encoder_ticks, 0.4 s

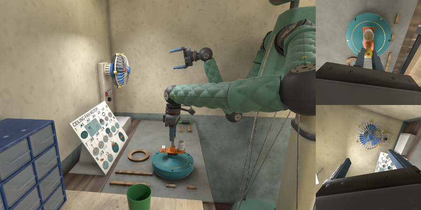R joints 19 -6 -27 134 -21 -76 78, 701 1 1346, 98 11 -17, -10 -42 -90, 110. L joints 38 74 -59 118 69 -79 42, 591 454 1005, 1 0 -100, 1 100 0, 20. Torso joints 901. Base. Camera 401 1270 1403, 30 -92 -27, -95 -31 0
2261,1977,1741,3576,1812,1188,2938,110,2486,2889,1381,3394,2834,1146,2527,20,901,0,0,2048

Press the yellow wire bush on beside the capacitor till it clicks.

2261,1977,1741,3575,1812,1189,2939,110,2486,2889,1381,3394,2836,1145,2527,35,901,0,0,2048
